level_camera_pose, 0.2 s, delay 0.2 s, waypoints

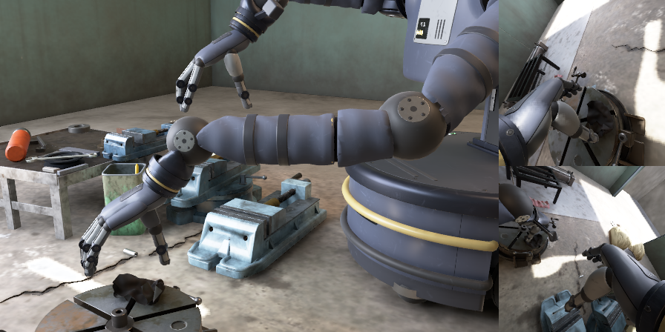R -62 160 930, 0 100 0, -98 0 -21, 96, tips 15 -12 123, 21 106 124, 4 106 125, -13 107 122, -28 104 102. L -192 373 722, 0 100 0, 99 0 12, 96, tips 15 9 124, 21 -104 125, 4 -103 126, -13 -103 122, -27 -102 104. Camera 553, 0 29 96, 100 0 0
R484540483500600500402500479096t500500500i500500500m500500500r500500500l500500500 L452593431500600500599500512096t500500500i500500500m500500500r500500500l500500500

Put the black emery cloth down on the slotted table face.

L454585430500600500599500513096t500504499i500498500m500497500r500496500l499497498
